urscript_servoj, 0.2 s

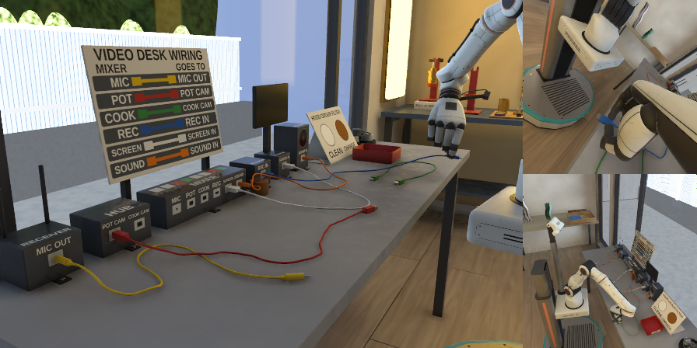R joints 44 27 99 -129 -109 52, 395 -257 58, 4 4 -100, -40 92 3, 2, tips 24 49 154, 26 82 156, 9 63 90, -14 58 81, -31 59 73. Torso joints 394. Base. Camera -126 1208 372, 65 -72 -25, -74 -67 0
servoj([0.7661, 0.4662, 1.7248, -2.2444, -1.9086, 0.9020])
rq_move(252)
set_thumb([0.024, 0.049, 0.154])
set_index([0.026, 0.082, 0.156])
set_middle([0.009, 0.063, 0.090])
set_ring([-0.014, 0.058, 0.081])
set_little([-0.031, 0.059, 0.073])
set_torso([0.394])
set_base([0.000, 0.000, 0.0000])

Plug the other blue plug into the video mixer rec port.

servoj([0.7920, 0.4067, 1.7099, -2.1572, -1.9767, 1.0660])
rq_move(255)
set_thumb([0.026, 0.067, 0.145])
set_index([0.029, 0.064, 0.146])
set_ring([-0.015, 0.060, 0.080])
set_little([-0.031, 0.060, 0.072])
set_base([0.000, 0.000, 0.0001])
